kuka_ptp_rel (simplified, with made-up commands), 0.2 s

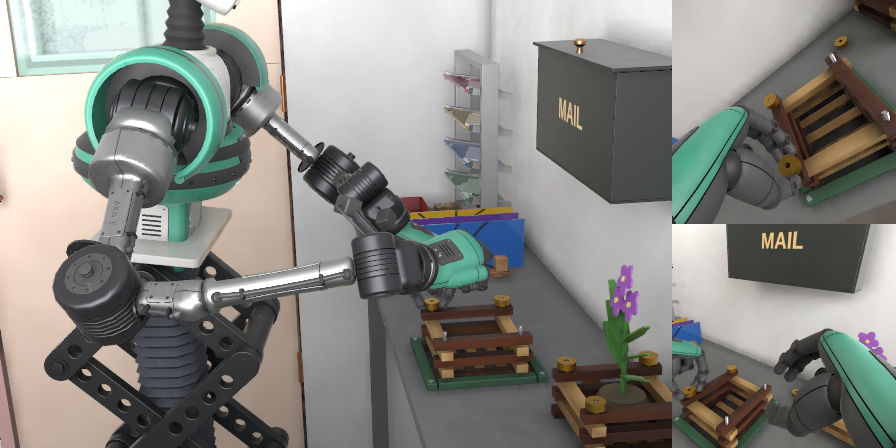R joints -6 54 18 104 118 -59 -30, 454 -297 212, 7 70 -71, 84 34 43, 32, tips 15 23 125, 24 71 126, 6 70 125, -10 40 66, -22 39 59. L joints 51 10 -73 103 8 -103 83, 432 -68 90, 0 0 -100, -98 -19 0, 20, tips 15 -28 124, 24 -63 126, 7 -63 126, -10 -40 65, -21 -39 59. Torso joints 249. Base. Camera 402 -1432 641, -8 95 -29, 100 8 -4

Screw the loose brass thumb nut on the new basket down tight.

R: PTP_REL {A1 0.15, A2 0.06, A3 -0.19, A4 0.00, A5 -0.07, A6 0.09, A7 0.09}
R: GRIP(32.6)
L: PTP_REL {A1 0.43, A2 2.62, A3 -0.25, A4 2.04, A5 1.80, A6 4.39, A7 -4.53}
L: GRIP(4.2)
L: SET_index({index_x 0.0, index_y 1.5, index_z -0.1})
L: SET_ring({ring_x 0.0, ring_y 0.0, ring_z -2.5})
L: SET_little({little_x 0.1, little_y -0.3, little_z -2.5})
